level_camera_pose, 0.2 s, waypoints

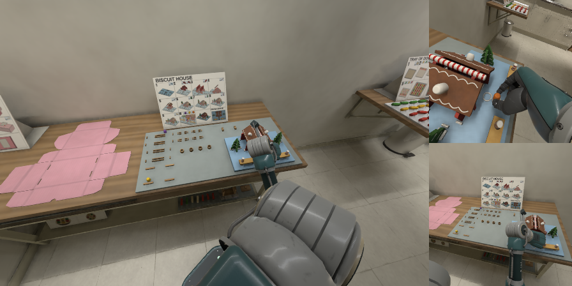R 244 564 429, -8 92 38, 98 0 19, 5, tips 15 31 125, 16 59 126, 7 44 68, -10 42 60, -22 41 54. Base. Head -43 49. Camera 631, 0 75 66, 100 0 0
R561641357492592538598500519005t500500500i500500500m500500500r500500500l500500500 B500500500 E500500

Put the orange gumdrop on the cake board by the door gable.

R561641358492592538598500519000t501507498i501493497l501500500
